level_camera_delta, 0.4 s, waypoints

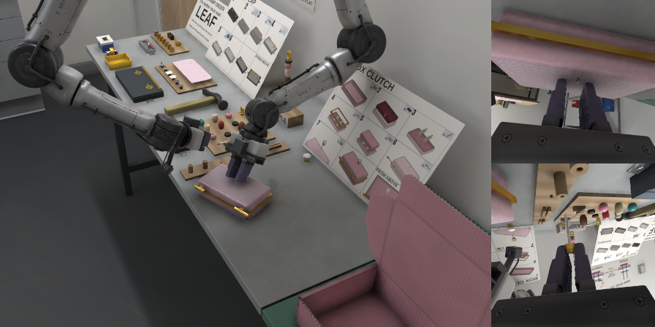R -111 762 1169, 48 55 69, -82 1 57, 9. L -18 800 1052, -37 82 -44, 77 1 -63, 20. Base. Camera 871, 0 59 81, 100 -1 0

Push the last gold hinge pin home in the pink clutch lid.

R480506486464462516492 L501507501501499499501
